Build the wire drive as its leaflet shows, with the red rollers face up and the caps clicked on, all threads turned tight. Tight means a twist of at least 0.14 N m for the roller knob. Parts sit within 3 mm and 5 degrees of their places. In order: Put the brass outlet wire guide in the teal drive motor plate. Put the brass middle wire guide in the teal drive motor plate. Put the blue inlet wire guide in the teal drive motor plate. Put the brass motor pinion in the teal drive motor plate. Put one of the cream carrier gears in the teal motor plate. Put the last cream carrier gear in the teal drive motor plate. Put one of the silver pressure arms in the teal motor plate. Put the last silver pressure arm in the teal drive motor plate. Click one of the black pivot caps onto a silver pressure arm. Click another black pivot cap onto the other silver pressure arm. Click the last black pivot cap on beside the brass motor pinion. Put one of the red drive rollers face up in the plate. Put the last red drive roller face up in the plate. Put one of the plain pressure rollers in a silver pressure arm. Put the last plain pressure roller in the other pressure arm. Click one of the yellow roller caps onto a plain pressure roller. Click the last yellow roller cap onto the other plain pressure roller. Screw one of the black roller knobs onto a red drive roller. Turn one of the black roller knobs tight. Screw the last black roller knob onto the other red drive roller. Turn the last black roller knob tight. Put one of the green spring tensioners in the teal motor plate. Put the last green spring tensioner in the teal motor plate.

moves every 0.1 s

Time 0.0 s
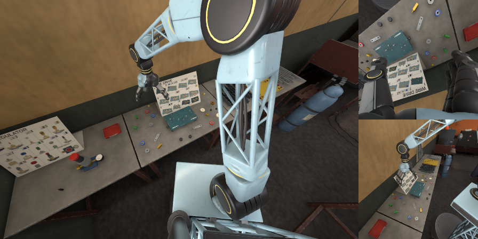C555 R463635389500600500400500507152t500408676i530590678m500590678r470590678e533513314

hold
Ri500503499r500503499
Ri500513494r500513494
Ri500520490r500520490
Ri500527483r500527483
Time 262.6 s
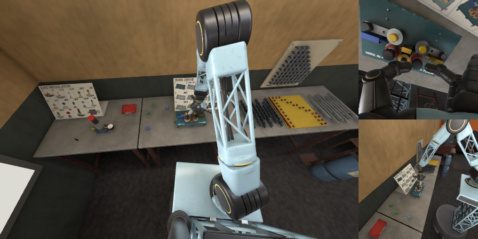C555 R541699399500600500586500551030t500473658i530625657m500525660r470624657e534530340

R500500501500444501500
R499500500500444501500
R499500499500444500500
R499500500500444500500
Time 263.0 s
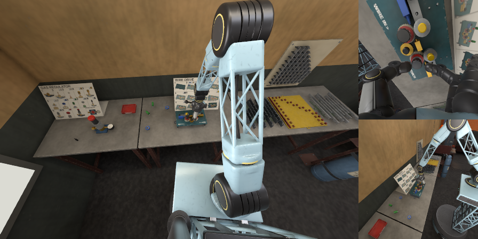C555 R540699399500600500521500598030t500473658i530624657m500525660r470625657e545529342

R499500500500444501500
R500500500500444501500
R500500499500444501500
R499500499500444500500
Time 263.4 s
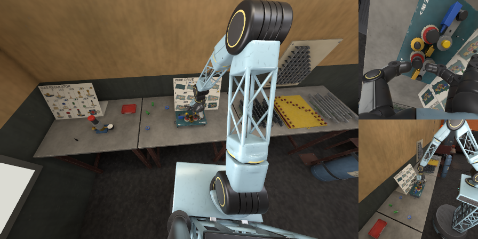C555 R540699399500600500442500581030t500473658i530624657m500525660r470625657e556530343

R499500499500444500500
R500500499500444500500
R500500499500444501500
R500500499499443501500
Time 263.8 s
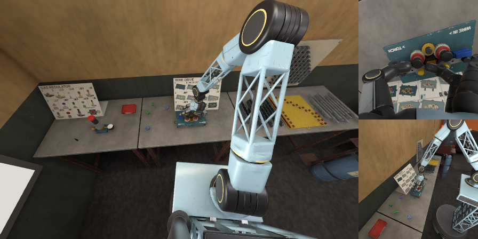C555 R539699399500600500401500512030t500473658i530624657m500525660r470625657e568531345

R500500499500444500500
R500500499500445500500
R500500498500447500500
R501500499500448501500
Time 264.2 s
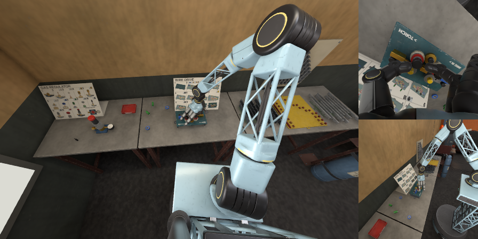C555 R540699398501600500423500436030t500473658i530624657m500525660r470625657e580535346

R501500500500451501500
R501500499500460500500
R500500500500471500500
R500500499500485500500
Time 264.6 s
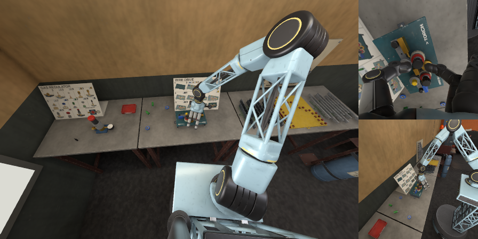C555 R540699398501600500472500404030t500473658i530624657m500525660r470625657e590539347

R500500500
R500500500
hold
Rt500502500m500498500
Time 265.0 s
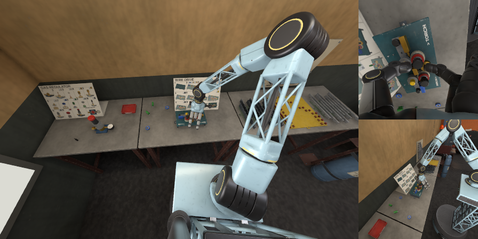C555 R540699398500600500476500403030t500473658i530624657m500525660r470625657e590539347

R501501500t500505500m500495500
hold
Rt500504500m500495500
Rt500503500m500495500
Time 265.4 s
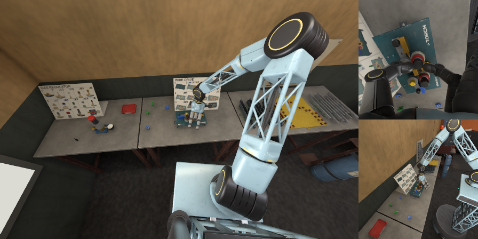C555 R540699398500600500476500403020t500477658i530624657m500521660r470625657e590539347

Rt500503500m500495500
Rt500498500m500499500
Rt500504497i500498501m500492496r500497503
R500501500500502500500t500509494i500495504m500485491r500493506
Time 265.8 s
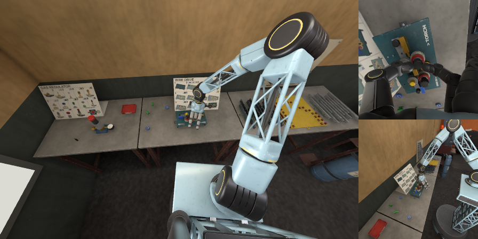C555 R540699398500600500476500403018t500477658i530622660m500519660r470624658e590539347

R500500500500510500500t500512493i500492507m500480488r500493506
R500500500500522500500i500493506r500492506
R499500500500536500500t500513493i500494504m500478488r500492506
R499500501500547500500i500495504r500492506
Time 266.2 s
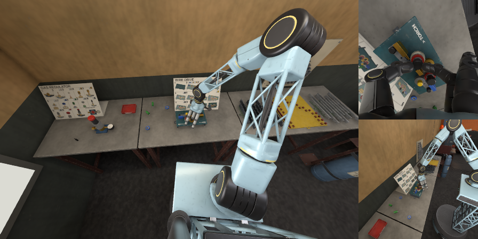C555 R540699398500600500441500419018t500477658i530609669m500519660r470614666e585537347

R499500501500552500500i500497502r500492505
R499500501500554500500r500492505
R500500502500555500500r500492505
R500501502500556500500i500498501r500492505
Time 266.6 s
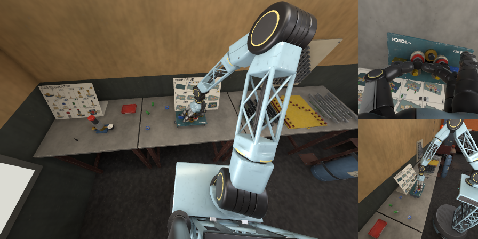C555 R540699398500600500401500486018t500477658i530608670m500518661r470604672e574533345

R500501502499557500500
R501501503499557500500i500497502r500497501
R501501503500558499500i500497502
R501501503500559499500r500499500
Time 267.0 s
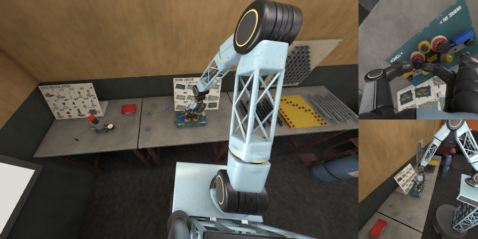C555 R540699399500600500424500565018t500477658i530605672m500518661r470599674e562531344

R502501502500560499500i500499500r500497501
R502501502500560500500r500496502
R503501502500560500500t500514492i500499500r500496502
R503501502500560499500i500496502
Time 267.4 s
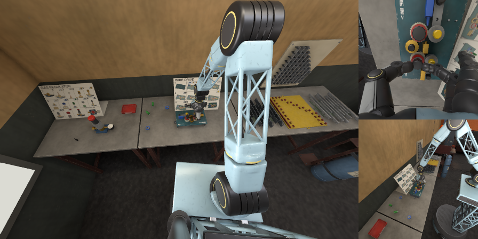C555 R540699399499600500501501600018t500477658i530603673m500518660r470595676e550530343

R503501501500560499500
R503501501500560499500i500495502
R503501500500560499500
R503501500500560499500i500497501
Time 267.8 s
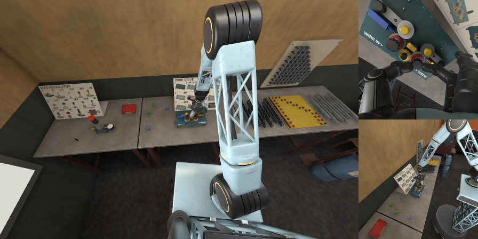C555 R540699399500600499578501563018t500477659i530597675m500518661r470595677e538530341

R503501500500558499500i500497501
R502501500500554499500
R502501500500548499500
R502501500500538499500
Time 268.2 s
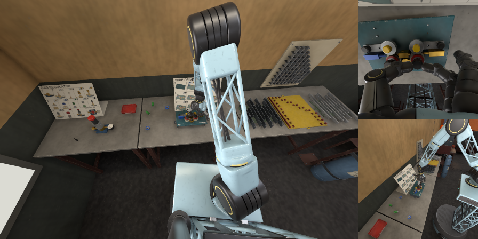C555 R541699398499600500600500493018t500477659i530595676m500517661r470595677e527532339

R502500500500531499500
R502500500500528499500
R501501500500528500500
R501501500500528500500
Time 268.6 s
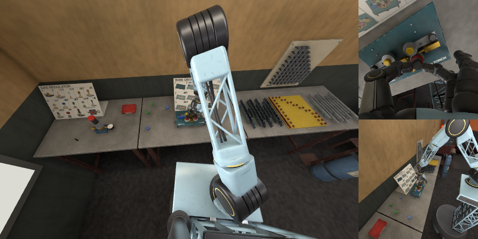C555 R541699398499600500588501453017t500477659i530595676m500517661r470595677e520533338

R501501499500528500500
R500500499500529499500
R500500499500529499500
R499501499500529500500
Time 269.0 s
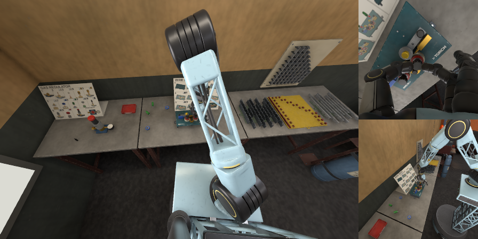C555 R541699398500600500562500421018t500477659i530595676m500518661r470595677e513536337

R499501499500525500500
R500501500500518500500
R499500500500512500500
R499500500500509500500
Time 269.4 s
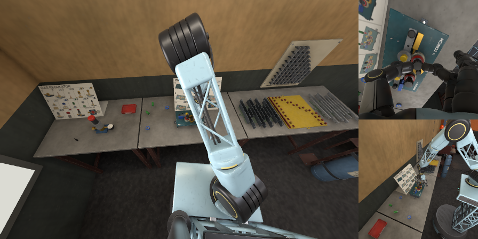C555 R541699398500600500541501409017t500477659i530595676m500518661r470595677e509537336

R500500500500500500500
hold
hold
hold
hold
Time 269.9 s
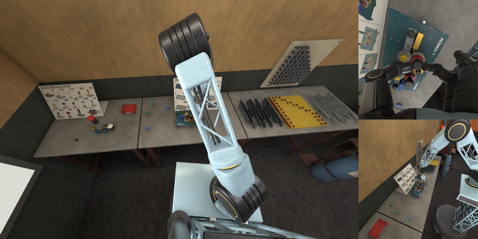C555 R541699398500600500542501409017t500477659i530595676m500518661r470595677e509537336

R500500500500501500500
R500500500500504500500
R500500500500505500500
R500500500500505500500
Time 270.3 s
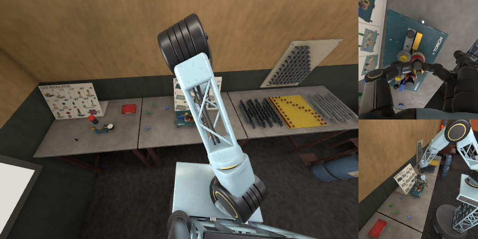C555 R541699398500600500538500407017t500477659i530595676m500518661r470595677e509537336

hold
R500500500500502500500
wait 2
Rt500507496m500489494
R500499500t500501500m500499500
Rt500499500m500501500
hold
R500499500t500498500m500502500
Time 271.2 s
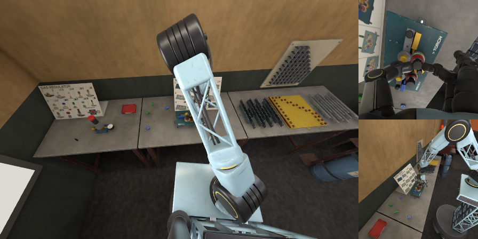C555 R541699398500600500535500406018t500477659i530595676m500518661r470595677e508537336

R500497500t500497500i500510495m500504500r500510495
R500491500i500519489m500504499r500517491
R497486502500499500500t500499499i500520488r500521487
R482484510500496500500i500518488r500518487
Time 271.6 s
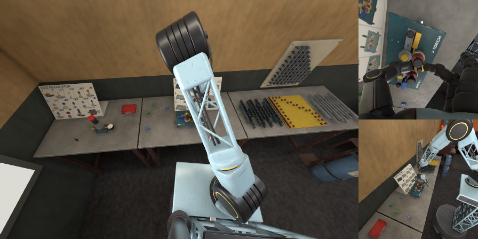C555 R541697398500600501535501406024t500474659i530608669m500522661r470607670e508536334

R465486518501492500500i500512491r500512490
R450491526501488499500t500501500i500507494r500508493
R444495529502484499500i500504497r500505496
R442498531502481499500
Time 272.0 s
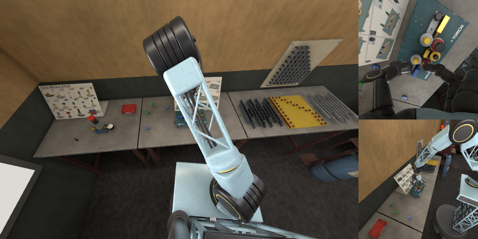C555 R522691408501600502550501414024t500475658i530623658m500523660r470623658e500538330

R442499530502479499500i500501499
R442499529503478499500
R443499529503477499500
R444499529503476498500
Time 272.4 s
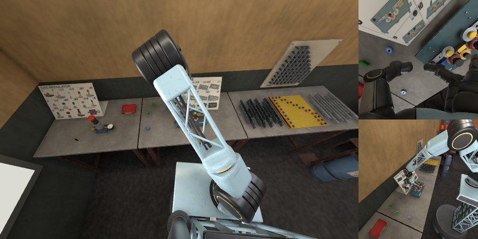C555 R498691420502600505575502434024t500475658i530624657m500523660r470625657e491545331

R444500529503475498500
R444500529503475498500
R445500529503476498500
R445500530502477498500
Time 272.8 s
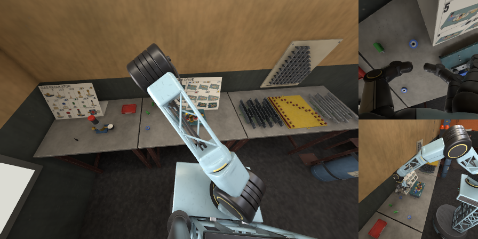C555 R474691432504600509594500465024t500475658i530624657m500523660r470624657e484554333

R443502529502477498500
R443508530502478497500
R446515528502480498500
R454528524502483498500
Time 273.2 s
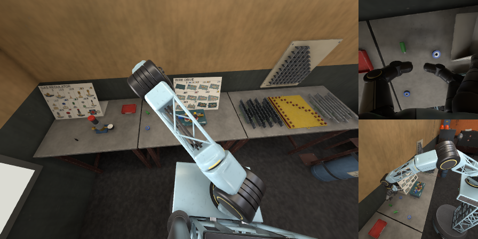C555 R450694444505599512600495496024t500475658i530624657m500523660r470624657e478570339

R466538519502486499500
R480541512502490500500
R490536506502493500500
R498526502
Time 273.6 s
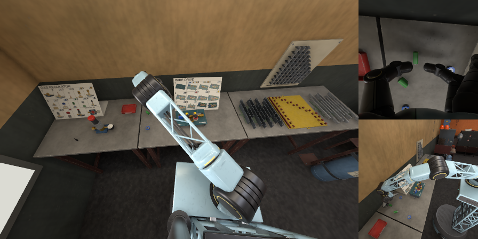C555 R440709450506599514599493512024t500475658i530624657m500523660r470624657e475588345

R500517500501499501500
R501508500
hold
R501500499500500500500
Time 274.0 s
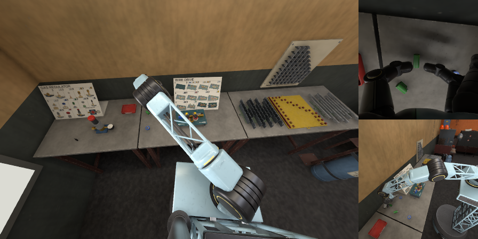C555 R440714450505599515599493513024t500475658i530624657m500523660r470624657e475590346

hold
hold
R500500500
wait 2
R500506500t500502500m500498500
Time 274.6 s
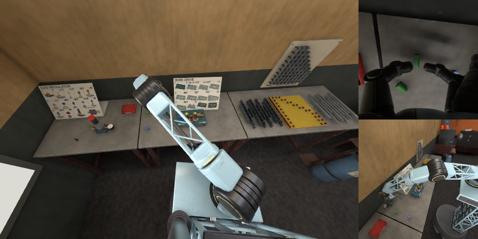C555 R440714450505599515599493513024t500475658i530624657m500523660r470624657e475590346

R499513500t500501499m500498499
R499516500t500504498i500496503m500493497r500496503e497513502
R499514500t500502500i500501500m500498500r500501500e496511499
R500509500t500503499i500499501m500496498r500499501
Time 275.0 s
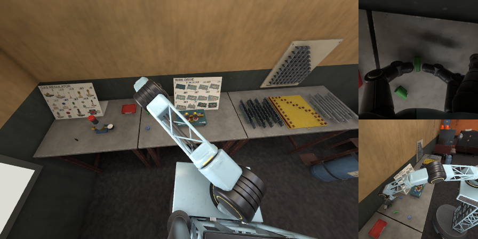C555 R439720450505599514599493513017t500478657i530623658m500518658r470622659e474595346

R500507500t500499501i500502498m500502502r500503498
Rt500500501i500501499
hold
hold
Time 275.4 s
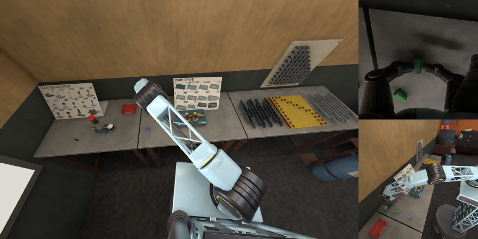C555 R439721450505599515599493513018t500478658i530625657m500520660r470625657e474596346

hold
R501500499t500502500m500498500
R502499498t500505500m500495500
Rt500505500m500495500
Rt500504500m500495500
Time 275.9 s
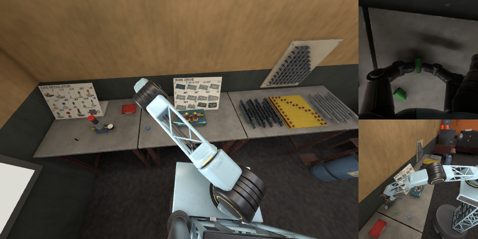C555 R440721450505599515599493513012t500481658i530625656m500516660r470625657e473595346

Rt500499500m500499500
Rt500501498i500498502m500495497r500498501
Rt500504497i500494505m500491495r500495505
R500499499t500506496i500493506m500489494r500493506
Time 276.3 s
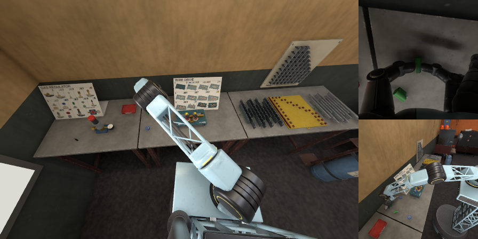C555 R440721450505599515599493513010t500481658i530623658m500515660r470623659e473595346

R500493499i500492506r500492506
R501484499t500508496i500492506m500488494r500492506
R504470496i500492506r500492506
R508460490i500492505r500492505
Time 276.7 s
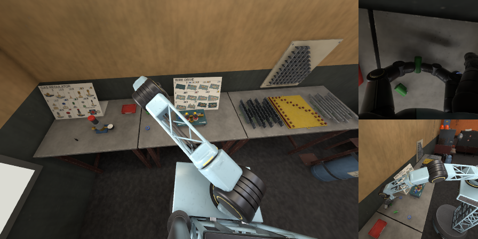C555 R440715449505599515599493513010t500482658i530613666m500515660r470613666e474590344

R516457478i500492505r500492505e499451477
R527463466i500492505r500492505e500445470
R538473459i500492505r500492505
R548481459499501499500i500492504r500492505
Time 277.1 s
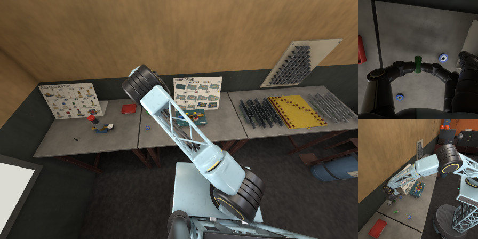C555 R451700437504599515599494513010t500482658i530603672m500515660r470603672e475567334

R558488465i500493504r500495503
R563491474499501499500i500494503
R567493482
R568493487
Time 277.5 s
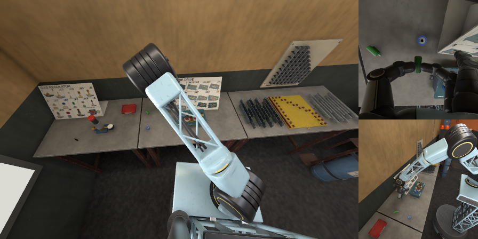C555 R475696425505599515599494512010t500482658i530596676m500515660r470599675e485550330

R569494490499501499500
R569495493
R570495494
R570495495500501500500
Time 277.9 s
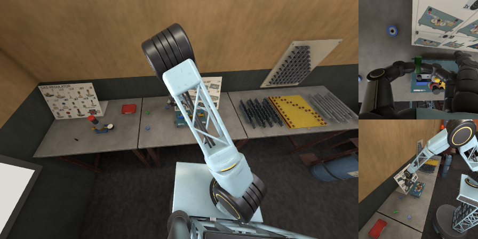C555 R504693422505599515599493512010t500482658i530595676m500515660r470599675e500540333

R569495495
R568497495
R564502495
R558509495499501499500
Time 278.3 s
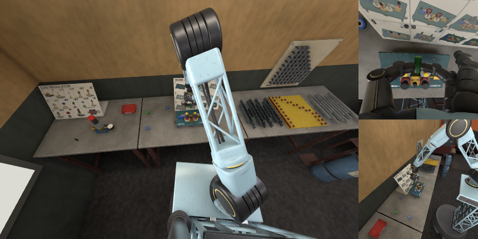C555 R532693420505599515599493511010t500482658i530595676m500515660r470599675e518534338

R544517496
R528523498
R514521499
R506514500
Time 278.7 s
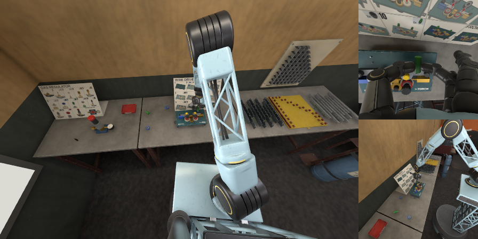C555 R546701419506599514599493510010t500482658i530595676m500515660r470599675e526537345

R500507499
R499503499
R500502500
hold
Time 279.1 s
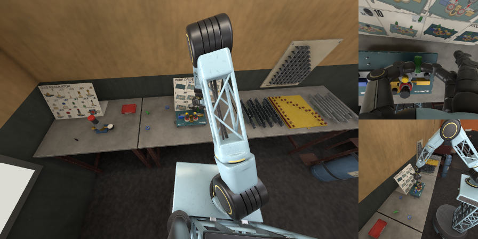C555 R546703419506599514599493510010t500482658i530595676m500515660r470599675e526539346

hold
hold
hold
R500501499
R499501498499500500500
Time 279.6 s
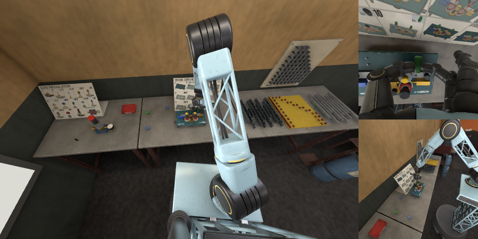C555 R546703419506599514599493510010t500482658i530595676m500515660r470599675e526539346

R499502498498500500500
R499503499
R499505499
R499505500
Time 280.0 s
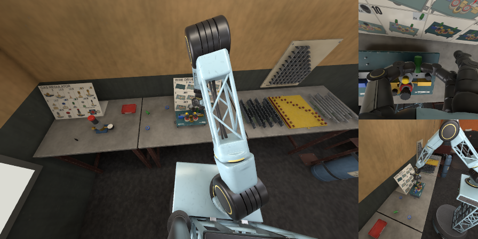C555 R546705418506599512599493510010t500482658i530595676m500515660r470599675e525540347

R500505500
R501504500
R501503500
hold
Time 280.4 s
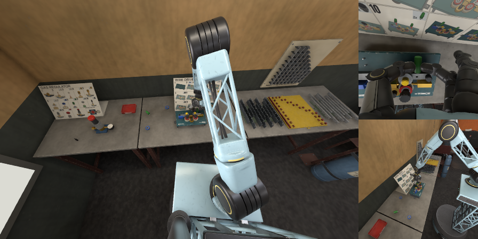C555 R546706418506599513599493510010t500482658i530595676m500515660r470599675e526541348

R500502500
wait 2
R500501500t500504498m500493497
R500500500t500501500m500499500
Rt500499500m500501500
hold
Rt500498500m500501500
R500498500t500498500m500502500
R500491500500499500500t500496500m500504500
R498485499500497500500t500498500i500504498r500503498
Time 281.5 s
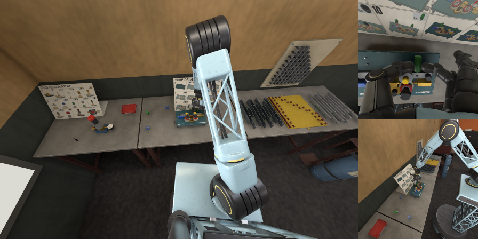C555 R546704418506599513599493511017t500479658i530595676m500518660r470599675e526540347

R487480495500491500500i500516491r500514491
R473480491500483500500i500522487r500520487
R460485488501473500500i500519488
R455493485501467500500i500514490r500512490
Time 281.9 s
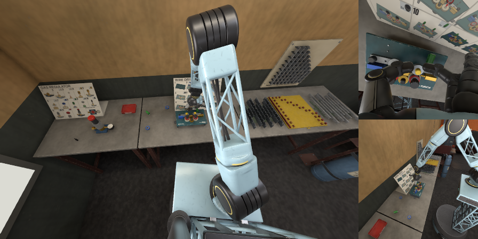C555 R533697414502599515591492540019t500478658i530617663m500520660r470618663e526533341

R455499484501463500500i500508493r500507494
R455500486501460500500i500505495r500506495
R457502487501459500500i500503497
R459503489501458500500
